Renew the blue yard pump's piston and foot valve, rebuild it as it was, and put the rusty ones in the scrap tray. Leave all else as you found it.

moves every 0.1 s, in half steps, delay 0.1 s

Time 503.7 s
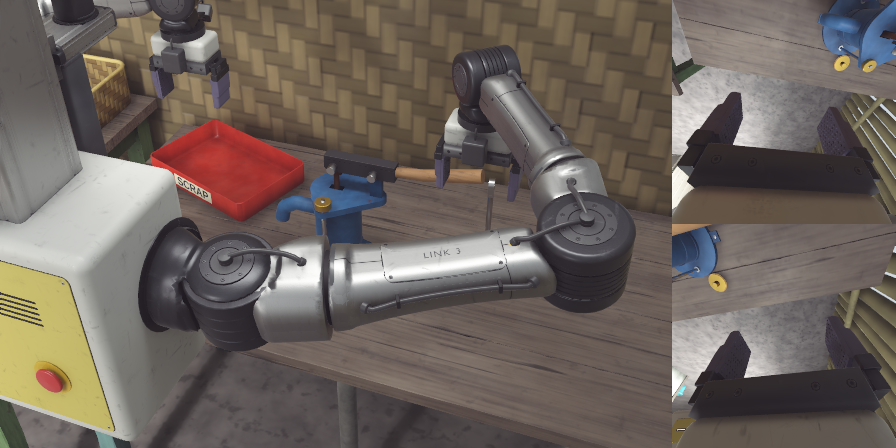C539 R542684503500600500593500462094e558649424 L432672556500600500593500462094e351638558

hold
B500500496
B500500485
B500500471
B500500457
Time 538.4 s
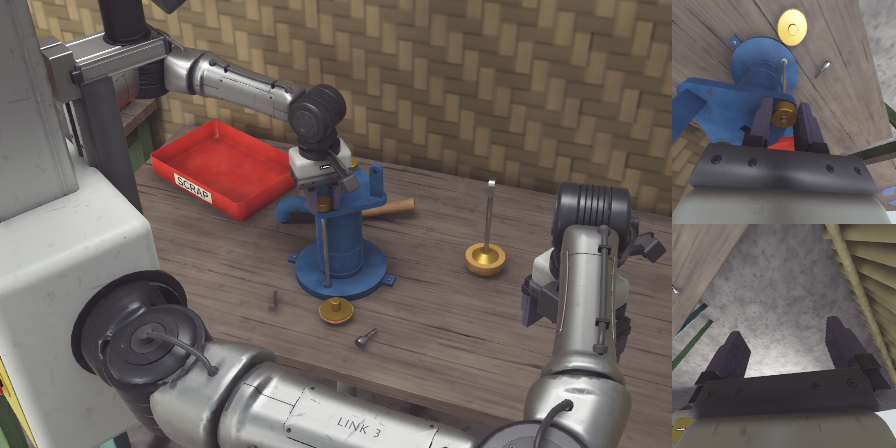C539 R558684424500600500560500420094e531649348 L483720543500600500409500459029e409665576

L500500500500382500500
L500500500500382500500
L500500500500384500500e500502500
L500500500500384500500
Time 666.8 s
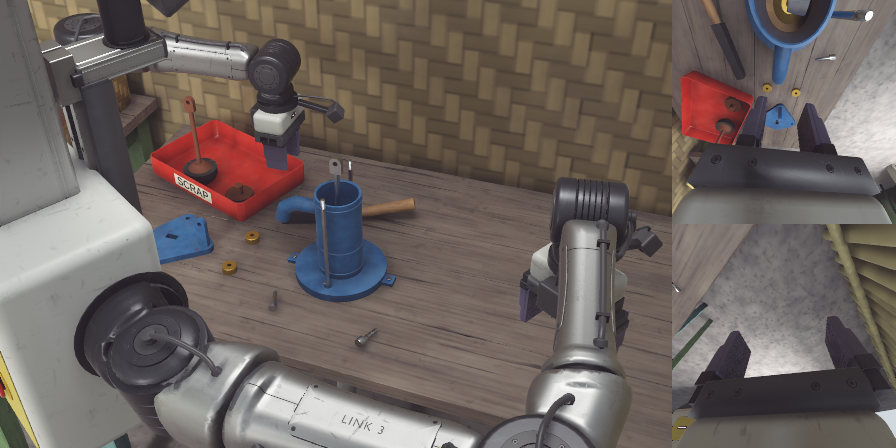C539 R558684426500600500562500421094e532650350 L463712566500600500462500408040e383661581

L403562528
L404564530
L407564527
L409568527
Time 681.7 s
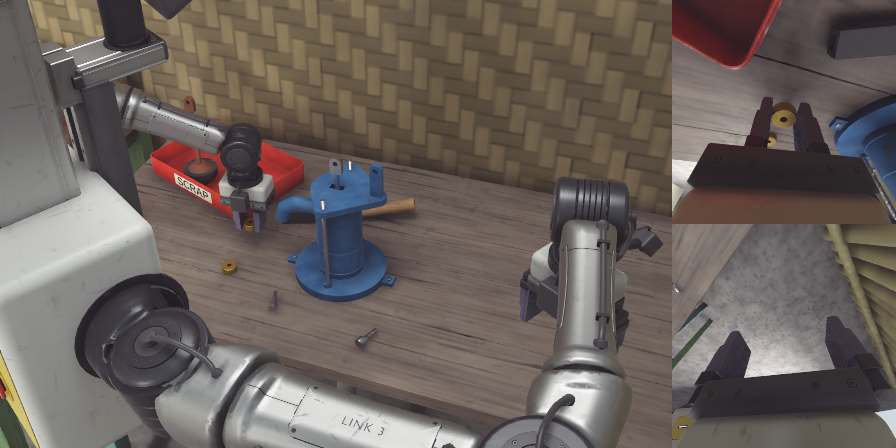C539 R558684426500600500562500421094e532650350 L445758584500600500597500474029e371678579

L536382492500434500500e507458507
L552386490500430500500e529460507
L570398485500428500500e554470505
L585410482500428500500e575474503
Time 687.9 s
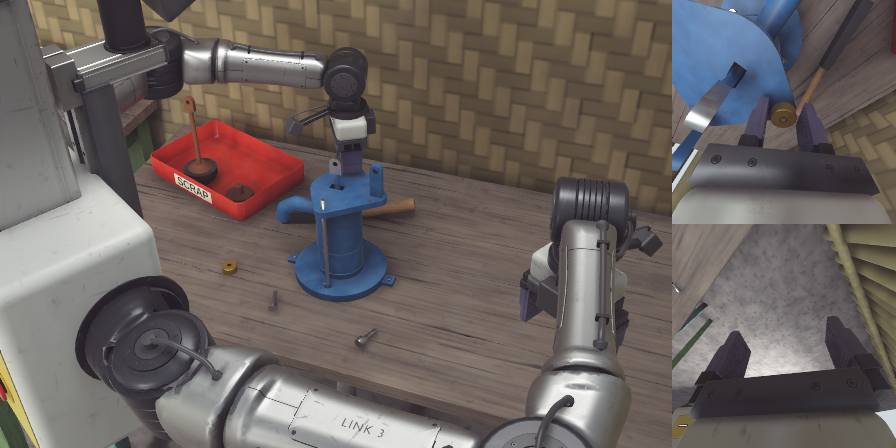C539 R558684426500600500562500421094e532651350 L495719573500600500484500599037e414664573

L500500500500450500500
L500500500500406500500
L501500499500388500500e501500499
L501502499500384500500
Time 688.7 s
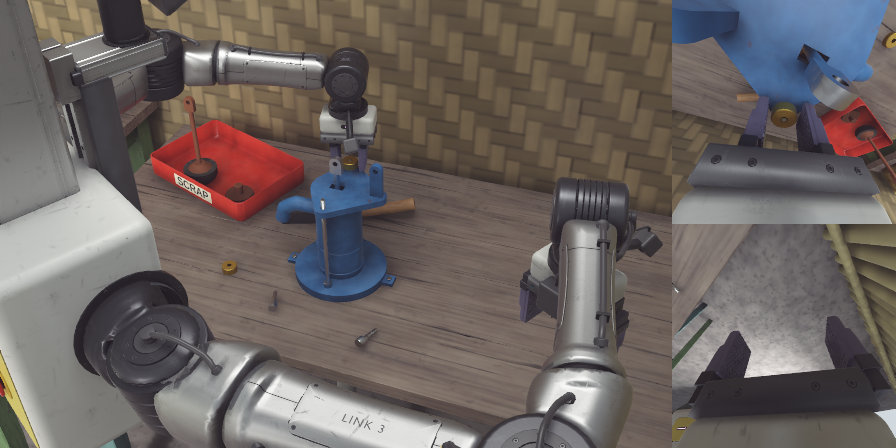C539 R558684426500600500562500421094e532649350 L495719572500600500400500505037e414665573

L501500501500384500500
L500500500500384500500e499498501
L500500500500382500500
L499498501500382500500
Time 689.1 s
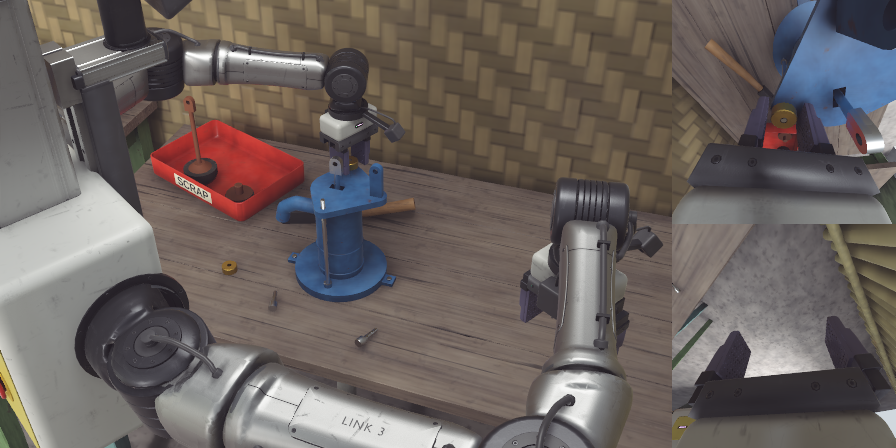C539 R558684426500600500562500421094e532650350 L495719573500600500433500426037e414665573

L501498501500384500500
L501502499500384500500e501500499
L500500500500382500500
L499500501500384500500
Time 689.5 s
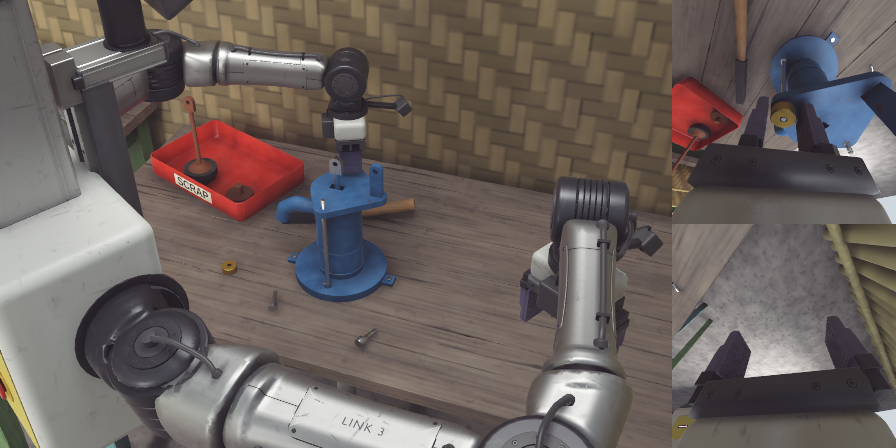C539 R558684426500600500562500421094e532650350 L495719573500600500516500401037e414665573

L499502501500386500500e500504500
L500500500500384500500
L500500500500384500500e500498500
L500500500500382500500
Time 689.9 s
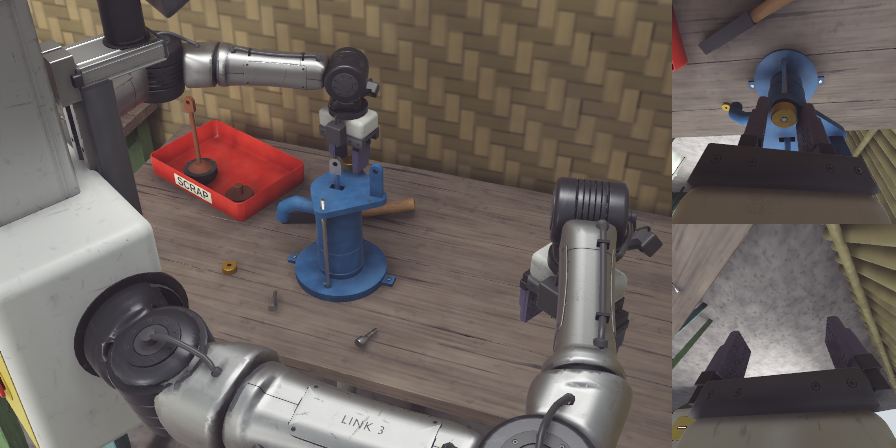C539 R558684426500600500562500421094e532650350 L495719573500600500586500449037e414666573

L500498500500382500500
L499500499500384500500e500502500
L499500499500384500500
L499500501500384500500e499496501
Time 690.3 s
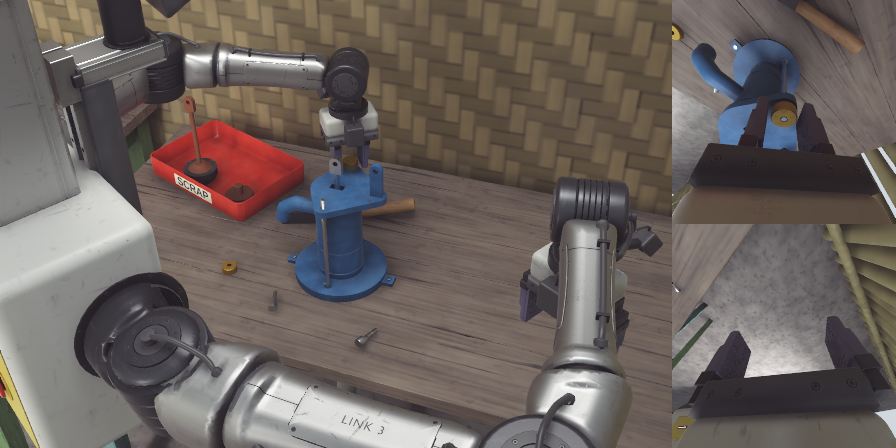C539 R558684426500600500562500421094e532650350 L495719573499600500594500535037e414666573

L500502500500384500500
L500498500501392499482
L500498500500432500500
L500500500500476500500
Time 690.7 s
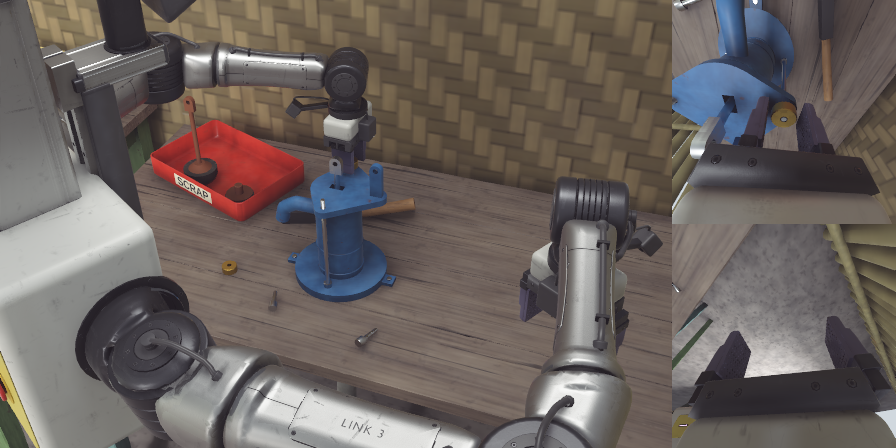C539 R558684426500600500562500421094e532651350 L495719573500600500539500592037e414666573

hold
hold
hold
hold
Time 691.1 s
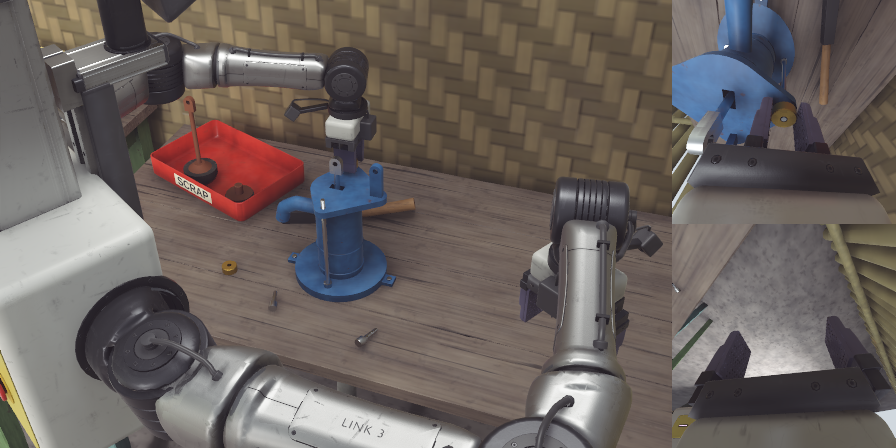C539 R558684426500600500562500421094e532651350 L495719573500600500535500594029e414667573

hold
L500500500500550500500
L500500500500598500500e500494500
L500500500500614500500
L500500500500616500500
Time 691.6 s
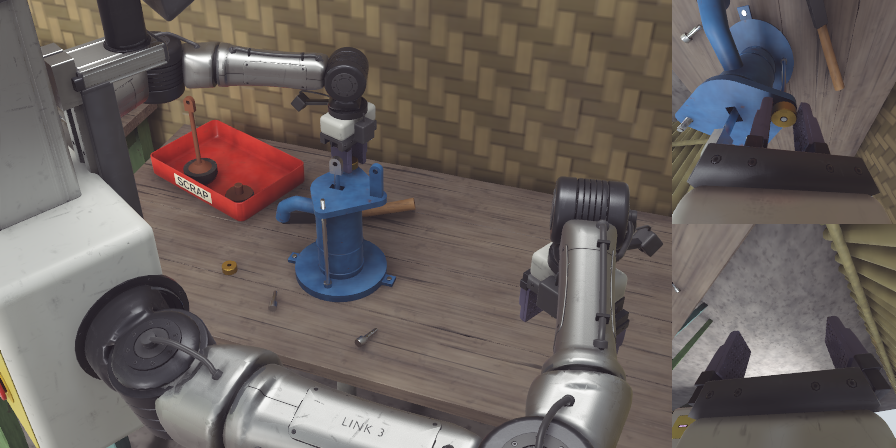C539 R558684426500600500562500421094e532650350 L495719573500600500574500568029e414666573

L500500500500618500500
L500500500500618500500e503496500
L500502500500616500500
L500502500500616500500
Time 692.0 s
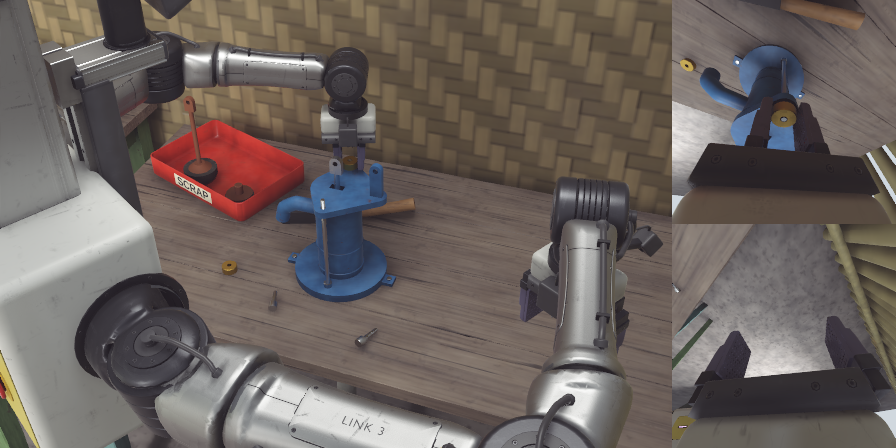C539 R558684426500600500562500421094e532650350 L495719573500600500599500485029e414666573

L500500500500618500500e503496500
L500500500500618500500
L500500500500616500500
L500500500500616500500e500498500
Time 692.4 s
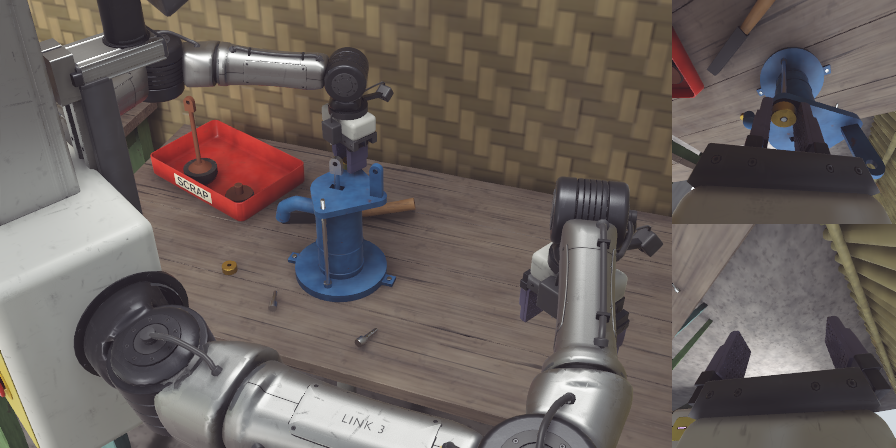C539 R558684426500600500562500421094e532650350 L495719573500600500551500414029e414665573

L500500500500616500500
L500500500500616500500
L500500500500618500500e503498500
L500500500500618500500
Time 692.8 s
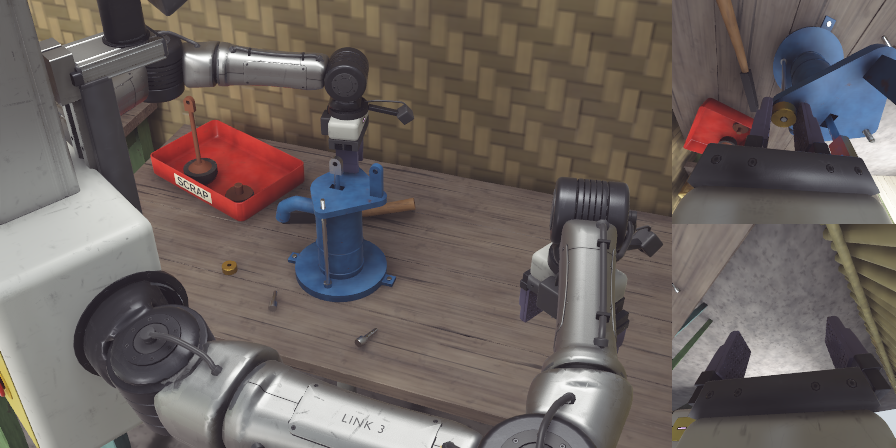C539 R558684426500600500562500421094e532649350 L495719573500600500466500406029e414666573

L500500500500616500500e500496500
L500500500500616500500
L500500500500618500500
L500500500500616500500e500498500
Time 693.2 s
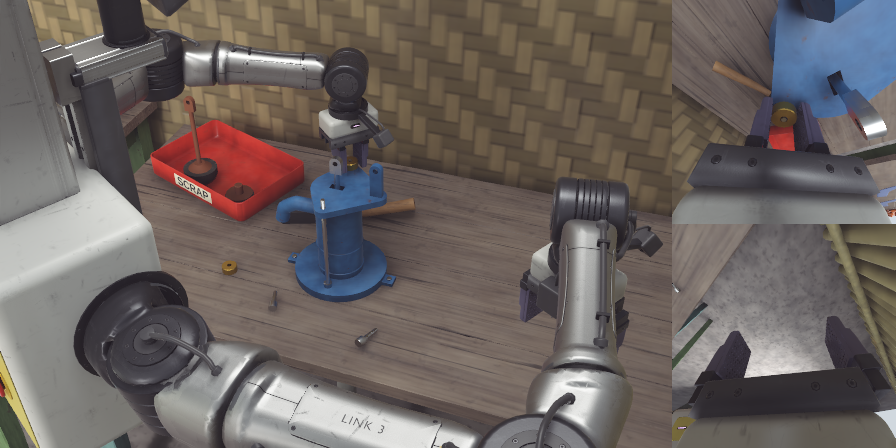C539 R558684426500600500562500421094e532650350 L495719573500600500406500467029e414665573

L500500500500616500500
L500500500500616500500
L500500500500616500500e500496500
L500500500500616500500
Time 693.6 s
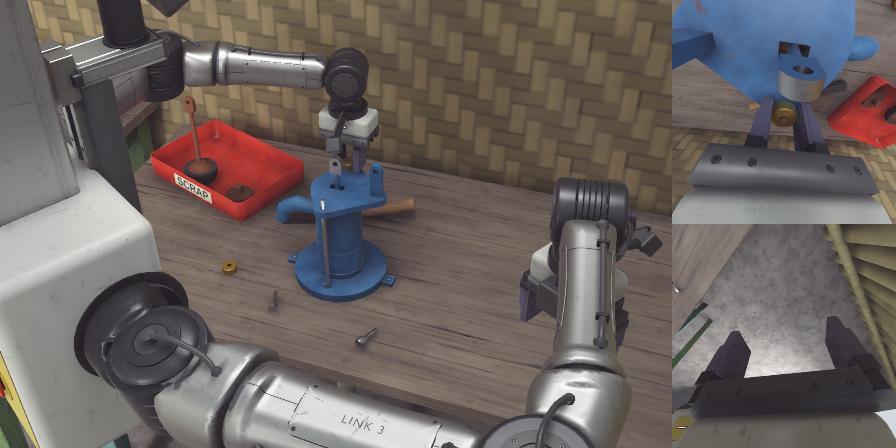C539 R558684426500600500562500421094e532650350 L495719573500600500415500552029e414665573

L500500500500616500500
L500500500500608500510e503496500
L500500500500568500508
L500500500500524500500
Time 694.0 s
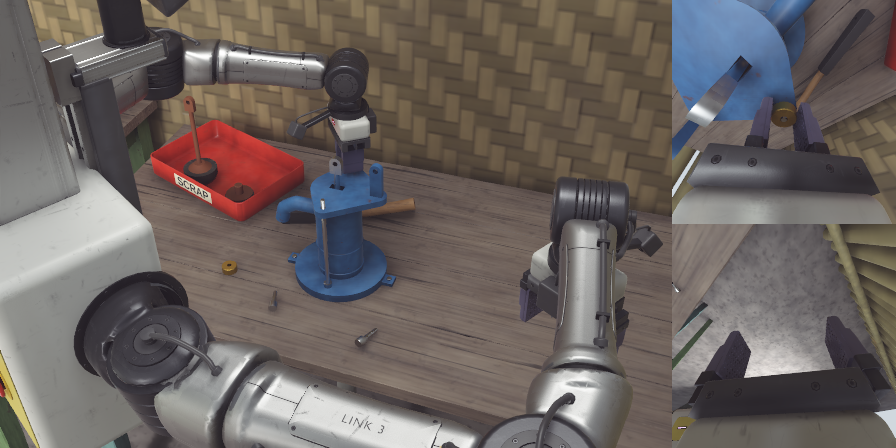C539 R558684426500600500562500421094e532650350 L495719573500600500479500598029e414664573

hold
hold
L500500500500500500500
L500500500500492500500
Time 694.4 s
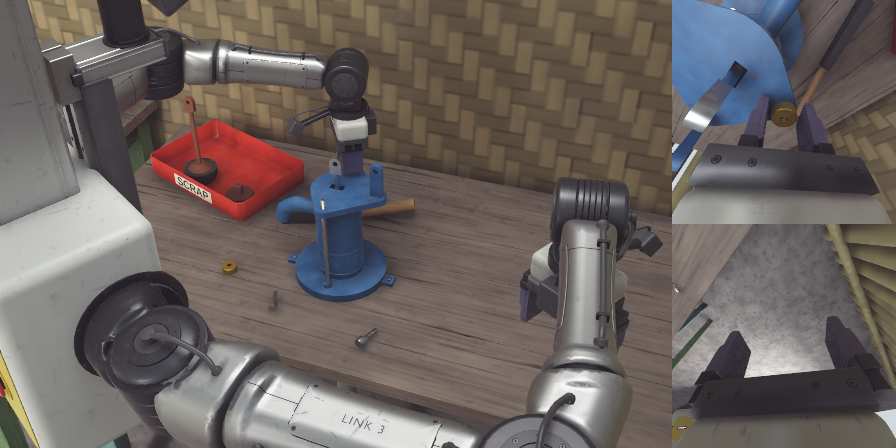C539 R558684426500600500562500421094e532650350 L495719573500600500484500599037e414664573

L500500500500450500500
L500500500500406500500
L500500500500388500500e500500500
L500500500500384500500
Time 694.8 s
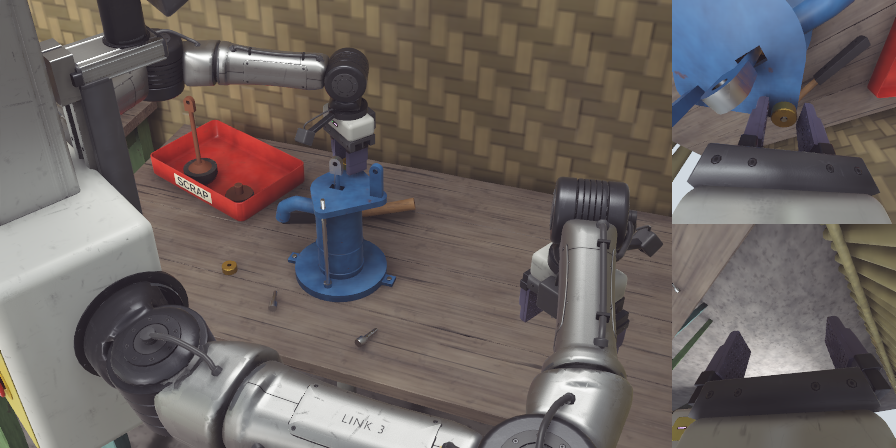C539 R558684426500600500562500421094e532650350 L495719573500600500440500580037e414665573

L500500500500384500500e499496501
L500502500500384500500
L500498500500384500500
L503498500500384500500
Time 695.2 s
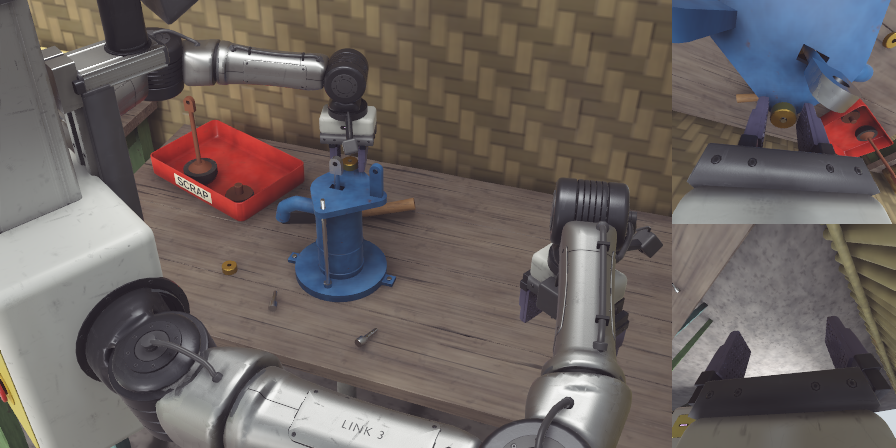C539 R558684426500600500562500421094e532651350 L495719573500600500400500505037e414665573

L503502500500384500500e501500499
L500502500500382500500
L500500500500382500500
L499502501500384500500e500502500
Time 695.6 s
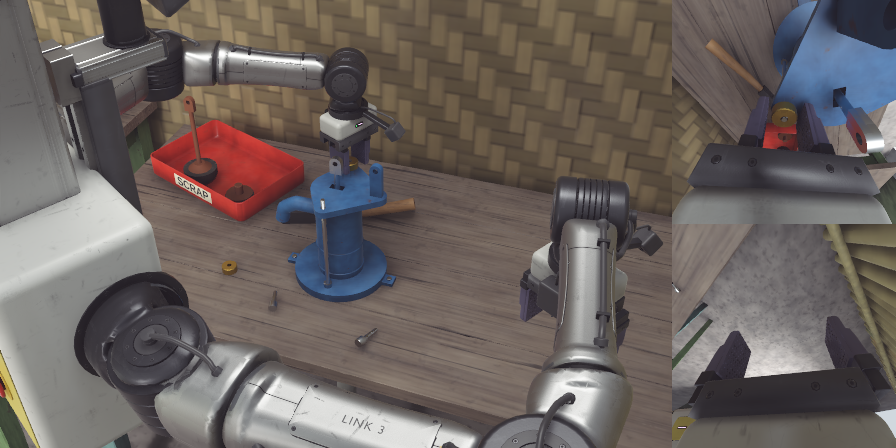C539 R558684426500600500562500421094e532650350 L495719573500600500433500425037e414665573

L500500500500384500500
L500500500500384500500e503498500
L500500500500384500500
L500498500500384500500
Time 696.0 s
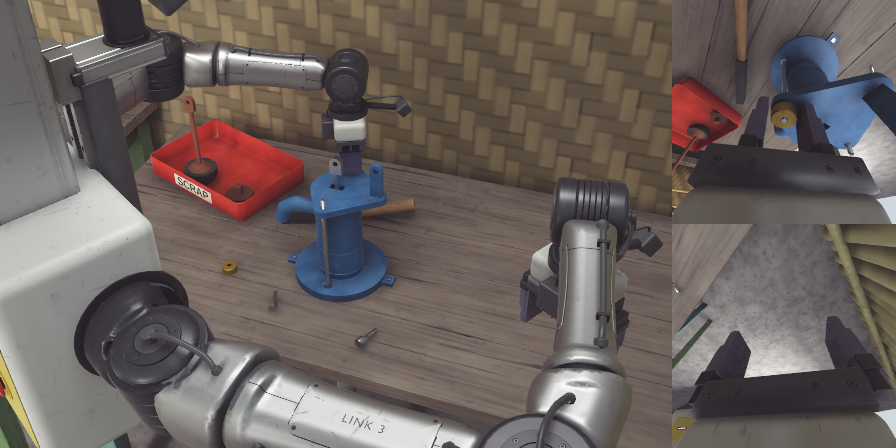C539 R558684426500600500562500421094e532650350 L495719573500600500515500401037e414665573

L500500500500382500500e500500500
L500500500500384500500
L499500501500384500500
L499500501500382500500e503498500
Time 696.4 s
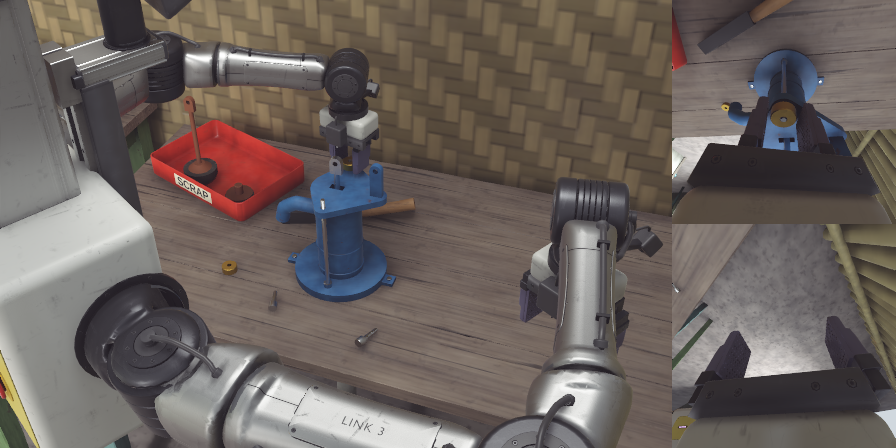C539 R558684426500600500562500421094e532650350 L495719573500600501586500449037e414666573

L500500500500384500500
L500498500500384500500
L499500499500384500500e500504500
L499500499500384500500
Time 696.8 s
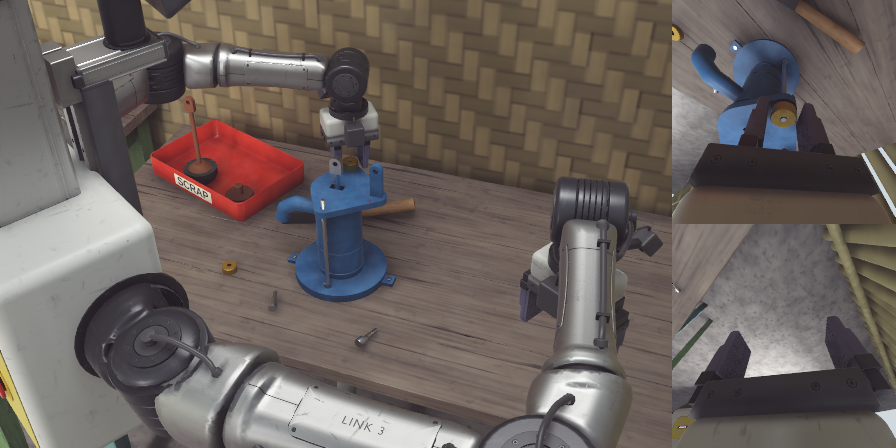C539 R558684426500600500562500421094e532650350 L495719573499600500594501535037e414666573

L500500500501384499500e499498501
L500502500501390499482
L500500500500432500500
hold
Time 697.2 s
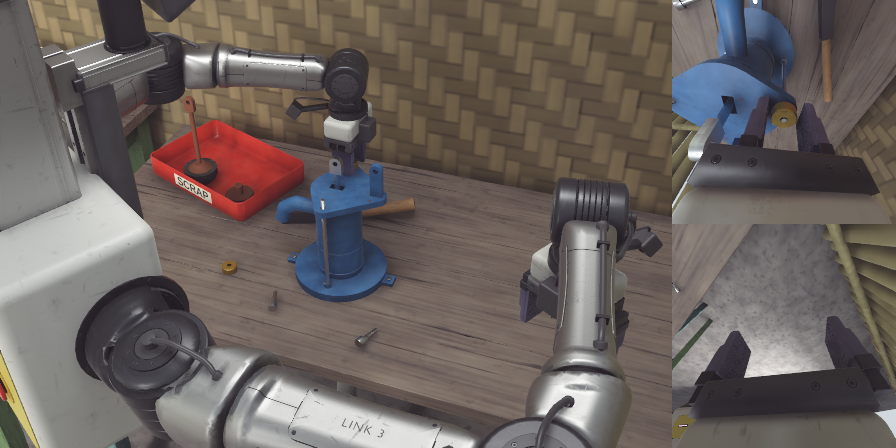C539 R558684426500600500562500421094e532651350 L495719573500600500539500592037e414667573

L500500500
L500500500500500500500
hold
hold
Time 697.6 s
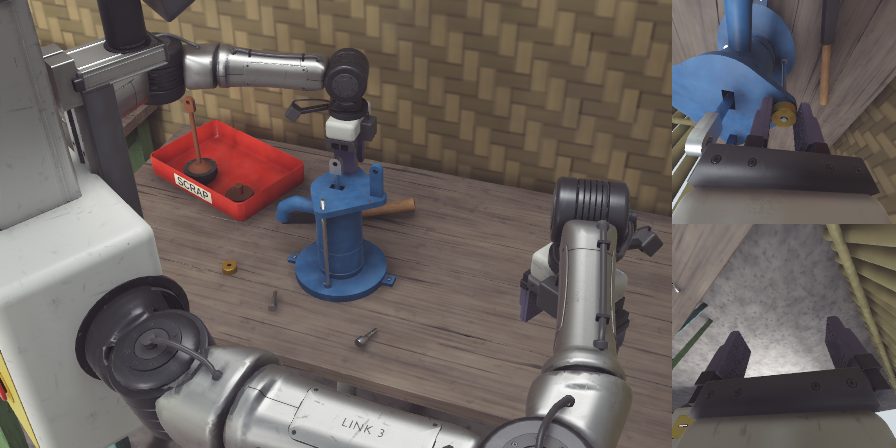C539 R558684426500600500562500421094e532651350 L495719573499600500535500594029e414667573

hold
L500500500500550500500
L500500500500598500500e500494500
L500500500500614500500
L500500500500616500500
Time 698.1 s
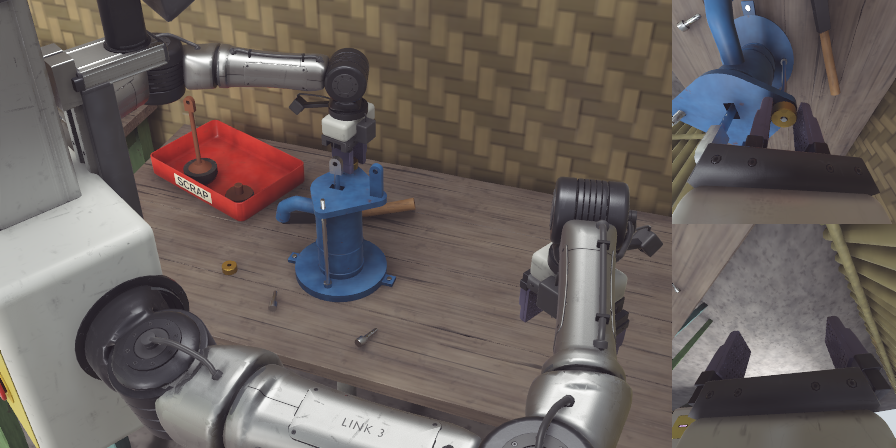C539 R558684426500600500562500421094e532650350 L495719573500600500567500575029e414666573

L500500500500618500500
L500500500500616500500e500496500
L500500500500616500500
L500500500500618500500
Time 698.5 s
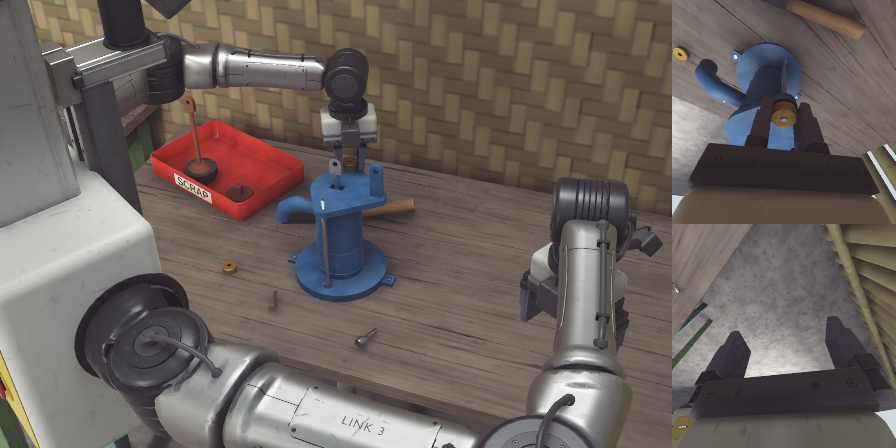C539 R558684426500600500562500421094e532650350 L495719573500600501600500496029e414666573

L500500500500618500500e501494501
L500500500500616500500
L500500500500616500500
L500500500500616500500
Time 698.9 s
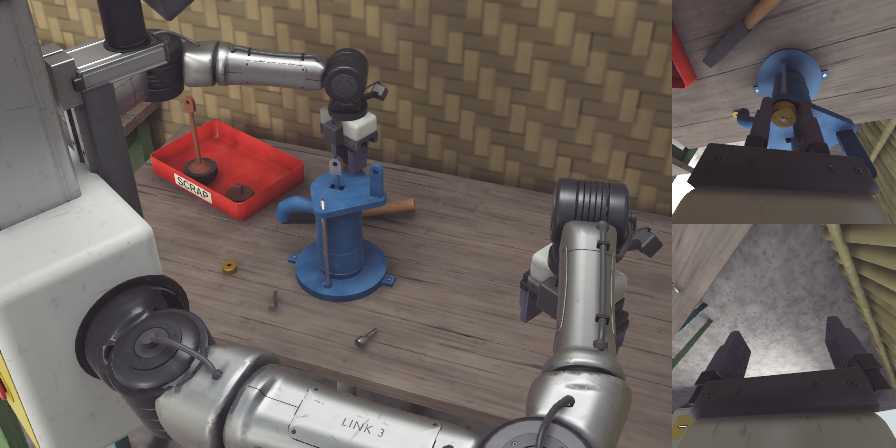C539 R558684426500600500562500421094e532651350 L495719573501600500560500420029e414665573

L500500500500618500500e503492500
L500500500500616500500
L500500500500616500500
L500500500500618500500
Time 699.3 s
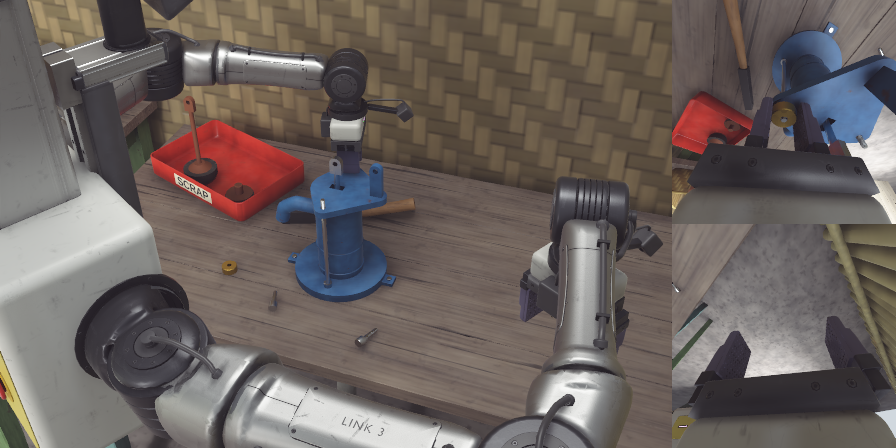C539 R558684426500600500562500421094e532650350 L495719573501600500477500403029e414665573

L500500500500618500500e500496500
L500500500500616500500
L500500500500616500500
L500500500500616500500e500494500
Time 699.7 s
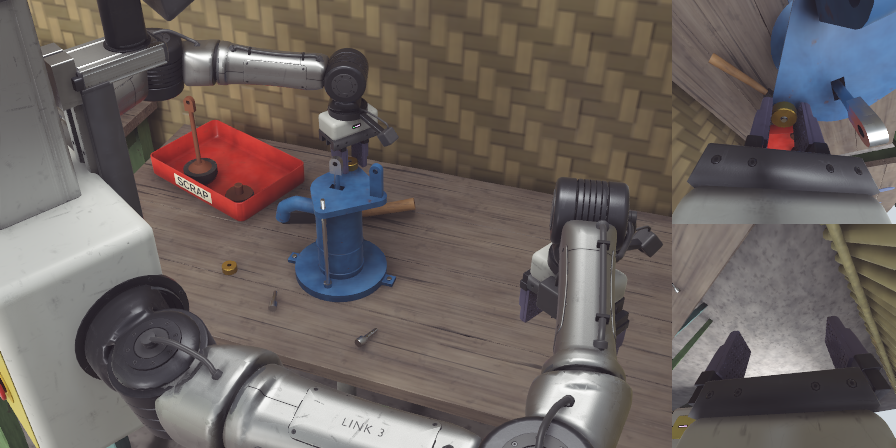C539 R558684426500600500562500421094e532651350 L495719573500600499410500457029e414665573

L500500500500616500500
L500500500500616500500
L500500500500616500500
L500500500500616500500e501496499
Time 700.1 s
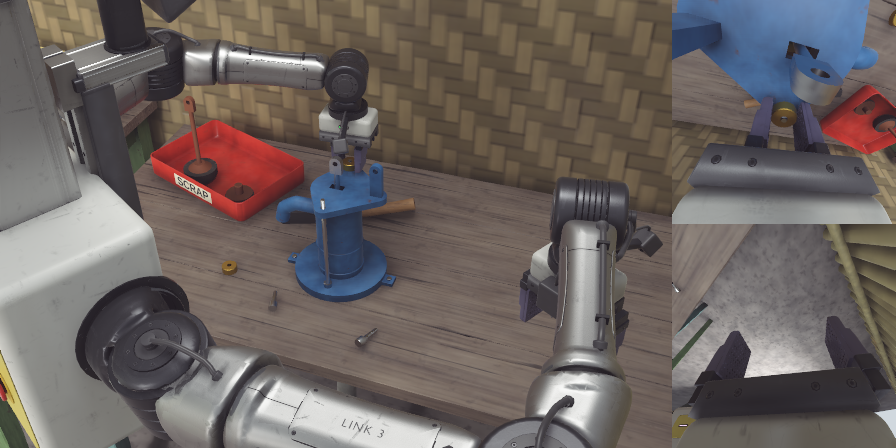C539 R558684426500600500562500421094e532651350 L495719573500600499410500543029e414665573

L500500500500616500500
L500500500500610500510
L500500500500568500508
L500500500500524500500
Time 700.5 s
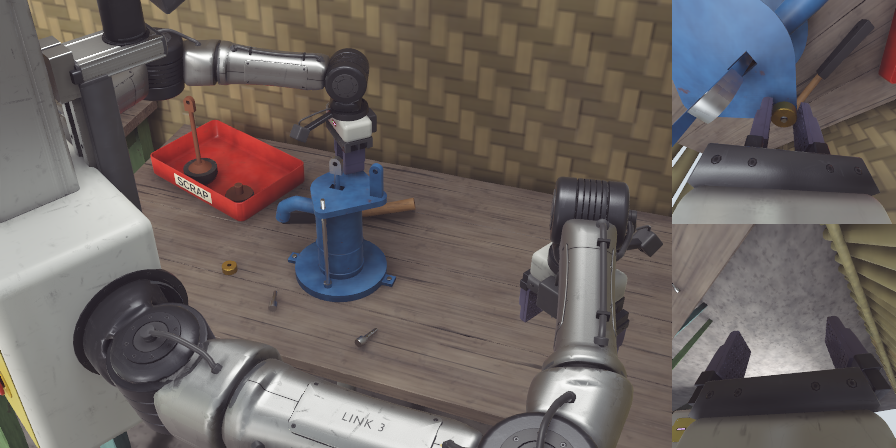C539 R558684426500600500562500421094e532649350 L495720573499600500473500596029e414665573

hold
hold
hold
L500500500500492500500
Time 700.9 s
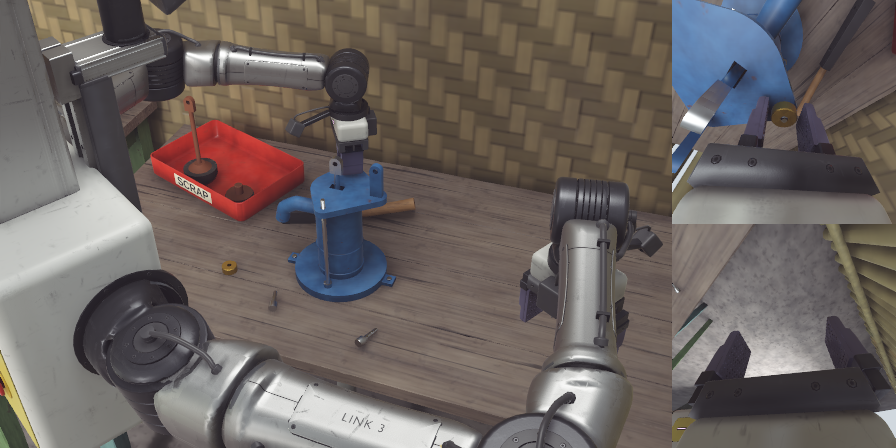C539 R558684426500600500562500421094e532649350 L495719573499600500484500599037e414665573

L500500500500450500500e496494502
L500500500500406500500
L499498501500388500500
L500498500500384500500
